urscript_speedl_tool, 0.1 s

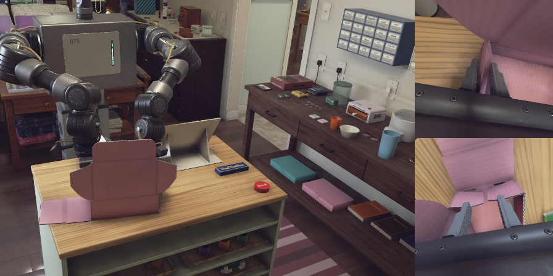R -296 696 1069, 6 100 0, -29 1 96, 46. L -109 730 1099, 15 84 -52, -96 -1 -29, 20. Base. Camera 771, 3 43 90, 100 -7 0

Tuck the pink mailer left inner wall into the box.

speedl(in_tool([0.000, 0.000, 0.000, 0.00, 0.00, 0.00]), a=5) # right
rq_move(149) # right
speedl(in_tool([-0.004, 0.003, -0.001, 0.02, 0.04, 0.05]), a=5) # left
rq_move(232) # left
set_base([0.000, 0.000, 0.00])
